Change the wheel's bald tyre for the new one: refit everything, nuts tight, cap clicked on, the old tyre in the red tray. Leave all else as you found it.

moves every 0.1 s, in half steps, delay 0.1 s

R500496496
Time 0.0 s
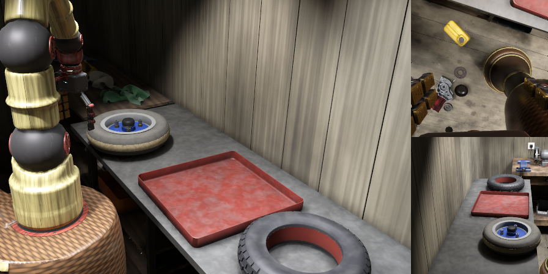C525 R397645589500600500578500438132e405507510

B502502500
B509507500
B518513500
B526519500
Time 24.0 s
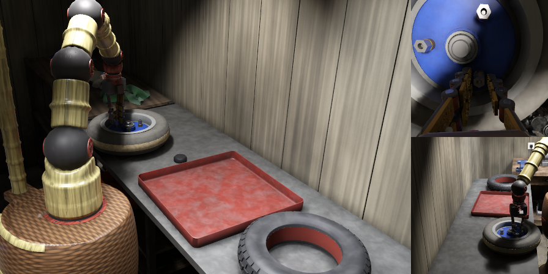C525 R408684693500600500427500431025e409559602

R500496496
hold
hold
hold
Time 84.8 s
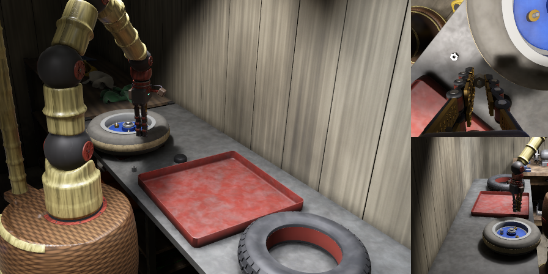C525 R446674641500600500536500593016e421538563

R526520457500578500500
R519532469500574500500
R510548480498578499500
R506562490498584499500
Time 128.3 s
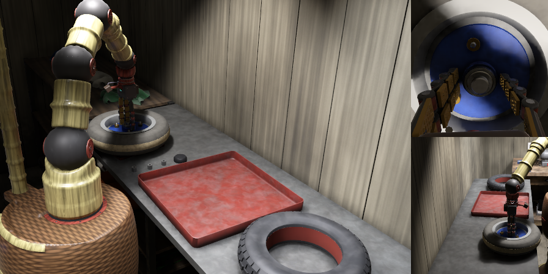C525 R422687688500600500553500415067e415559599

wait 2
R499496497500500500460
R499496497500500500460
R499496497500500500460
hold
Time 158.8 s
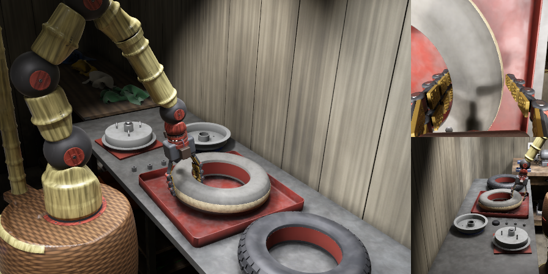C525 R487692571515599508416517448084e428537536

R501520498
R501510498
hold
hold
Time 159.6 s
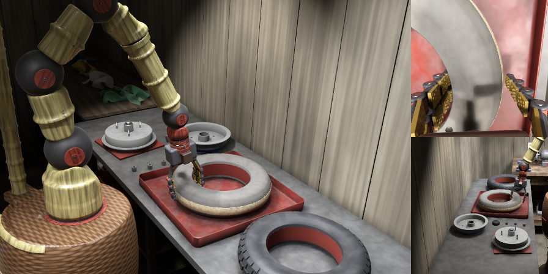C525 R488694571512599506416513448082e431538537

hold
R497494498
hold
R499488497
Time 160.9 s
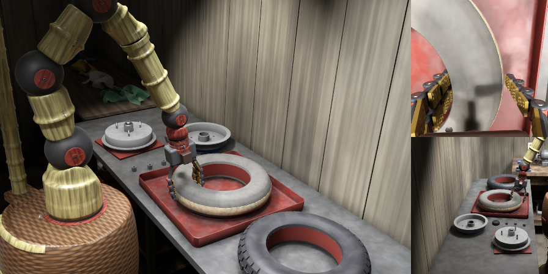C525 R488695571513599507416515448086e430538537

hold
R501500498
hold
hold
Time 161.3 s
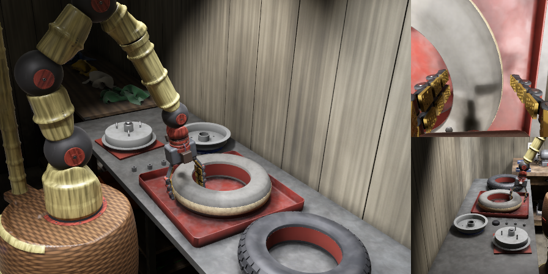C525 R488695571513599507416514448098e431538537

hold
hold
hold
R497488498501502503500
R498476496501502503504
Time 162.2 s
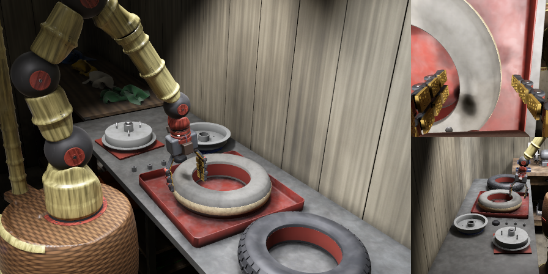C525 R489684569512599507414513451102e423534532

R542482446499514502500
R553494432499518502500
R560498420499522502500
R562498414497526501500
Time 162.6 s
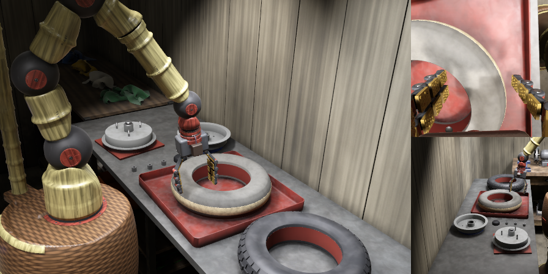C525 R500682555511599505408512462102e427534530

R563498412497528501500
R562500414497530501500
R564498415497530501500
R564498415497530501500
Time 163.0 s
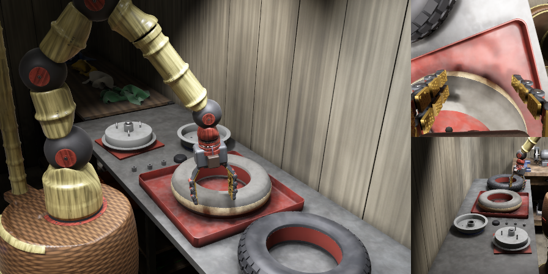C525 R513682537510599503402510483102e436536527

R562498414496530500500
R562498414496528500500
R562498414498526499500
R564498415498526499500
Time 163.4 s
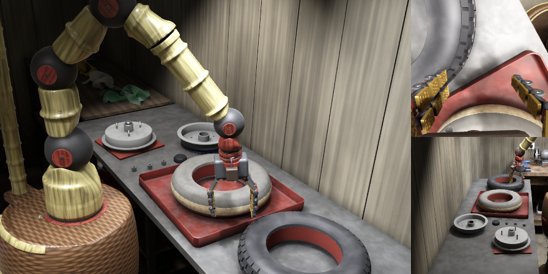C525 R527682518509600500400509504102e447539522

R559498419498522499500
R554498427498518499500
R539500444498512499500
R525502463
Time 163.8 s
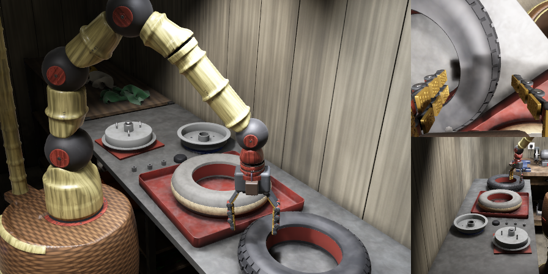C525 R539683503508600499402508517102e456543516

R510500483
hold
R497496501498500499500
hold
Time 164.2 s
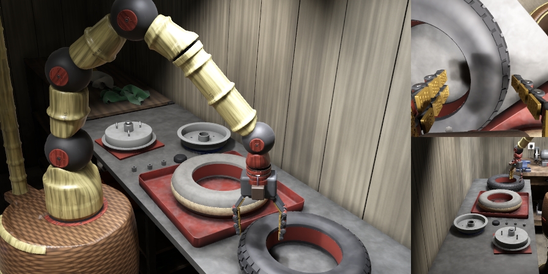C525 R541683501509600499402509517102e458543515

R497498501
R489500503
R481502505
R481510505
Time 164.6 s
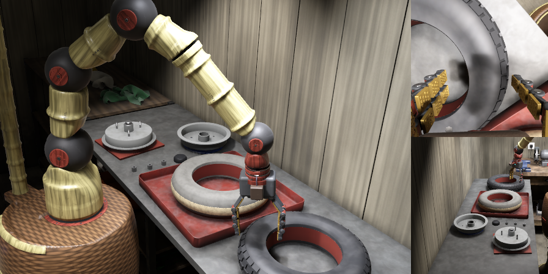C525 R539684501509600498402509518102e457543516

R489520503
R495534501498500499500
R498544499499498497500
R498542499499498497500
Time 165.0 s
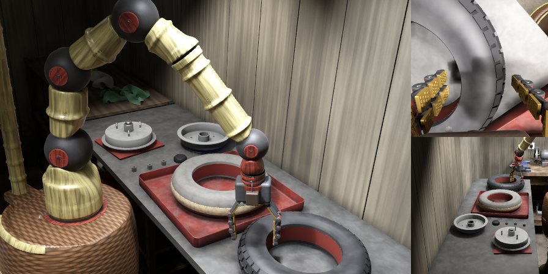C525 R538691502510600498402510517102e460546515

R498534499
R497524501
R496518500
R496510500
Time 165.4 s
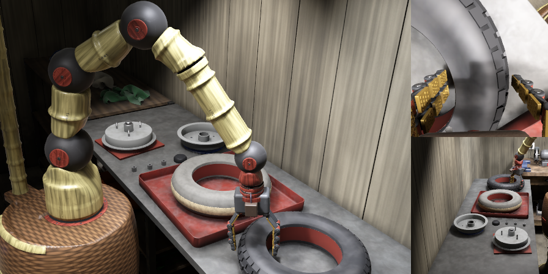C525 R538698502510599498402510517102e464549515

hold
R498496499
R498494499500500500460
R498496499500500500460
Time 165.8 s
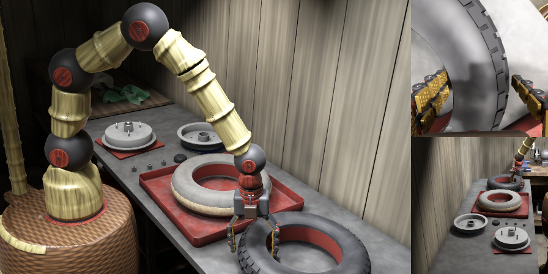C525 R538699502510599498402510517102e464549514

R497498501500500500460
hold
hold
R498496499500500500460
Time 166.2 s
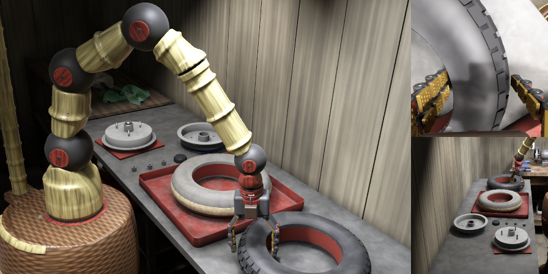C525 R538699502510599498402510517093e464549514

R498496499500500500460
R498496499501500498460
R504496498499500497460
R504496498499500497490
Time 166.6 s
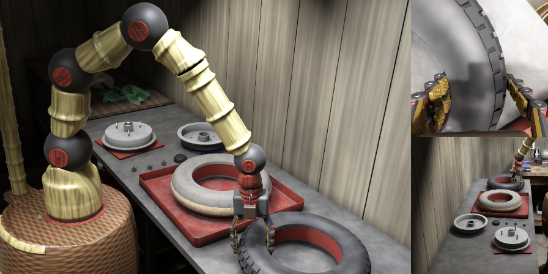C525 R537699502509600498402509517080e464549514

R505496499499500497490
R505496499499500497490
hold
hold
hold
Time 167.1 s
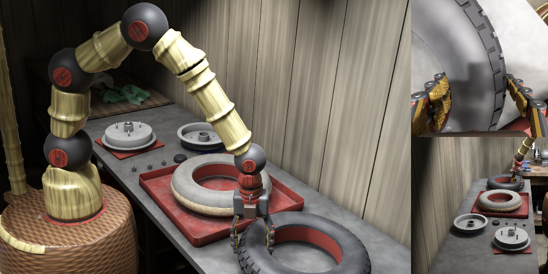C525 R537699502509600498402509517080e464549514

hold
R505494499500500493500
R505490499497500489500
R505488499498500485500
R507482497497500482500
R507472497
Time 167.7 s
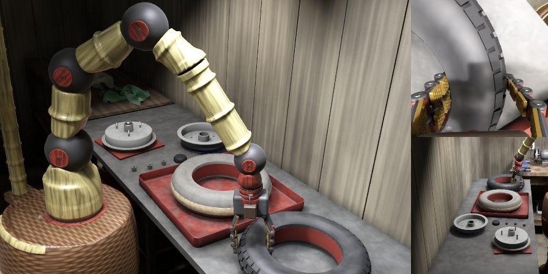C525 R537699502509600498402509517080e463549515

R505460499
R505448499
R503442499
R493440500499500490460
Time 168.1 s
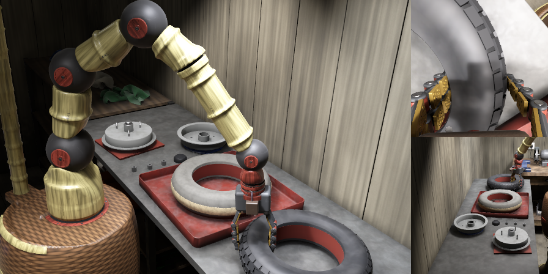C525 R538692502515599497403515517084e457545516

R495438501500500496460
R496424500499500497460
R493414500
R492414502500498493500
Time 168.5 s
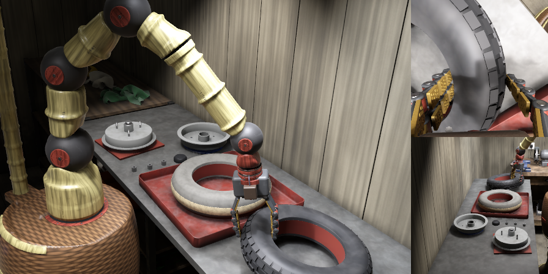C525 R538680502513599497402514516085e450540517

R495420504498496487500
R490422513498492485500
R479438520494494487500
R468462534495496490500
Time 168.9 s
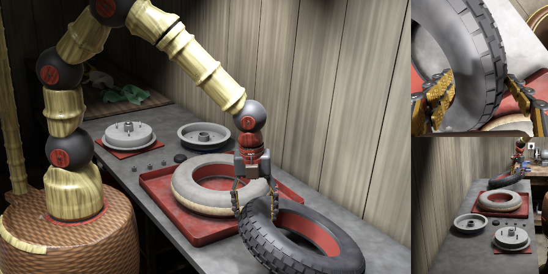C525 R536666504514599499402514511083e440534519

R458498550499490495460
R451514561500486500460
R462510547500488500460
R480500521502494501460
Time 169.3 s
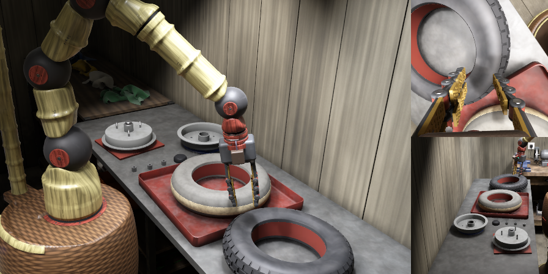C525 R528664515518598498402518503041e431533523

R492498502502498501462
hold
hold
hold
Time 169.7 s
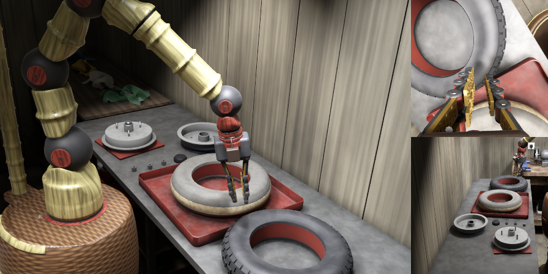C525 R527664516518598499402518501008e431533523

hold
R496508491500502500540
R496520484501506503540
R496528479500508504540
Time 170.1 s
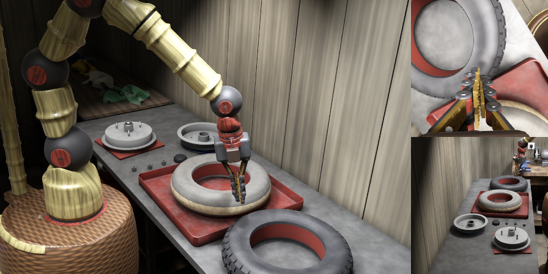C525 R527666515517598499402517503000e433533522

R500528477500510504540
R497530477501510505540
R495528478501510505540
R496528476500510504540
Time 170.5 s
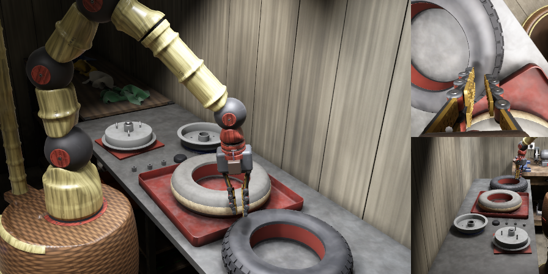C525 R527673510513599499401513510025e440536520

R496528476501510503540
R496526479501506503540
R498520485500502500540
R498510492498500499540
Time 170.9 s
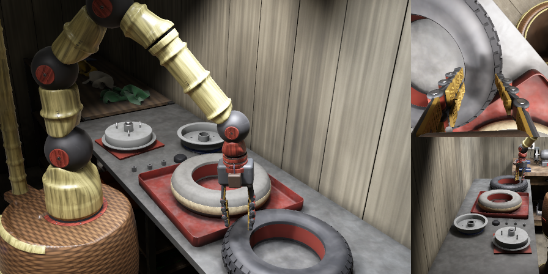C525 R527679506510599499402510515061e445538518

R495500497500500500537
R496496500500500500500
hold
hold
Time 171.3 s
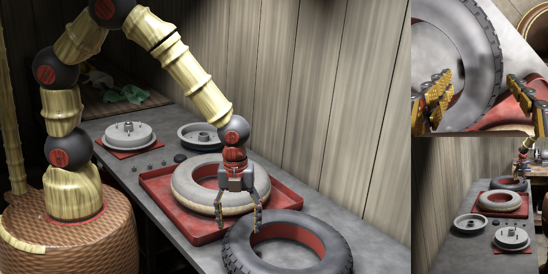C525 R527680505510599498402510515096e445538518

R499514497
R499532495
R498550496
R498558499
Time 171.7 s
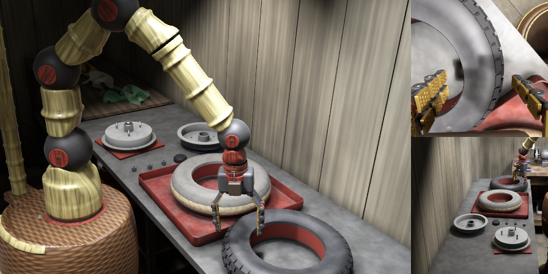C525 R527686504510599498402510515102e450541517

R497552501
R497538501498502499497
R497528501
R496522500501500498500
